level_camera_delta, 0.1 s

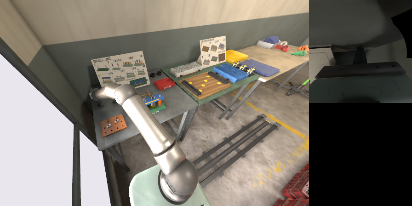R -493 585 689, -47 51 72, -84 0 -54, 0. Base. Head -22 46. Camera 600, 0 72 69, 100 0 0

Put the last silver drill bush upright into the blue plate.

R499499500500502500500 B500500500 E500500
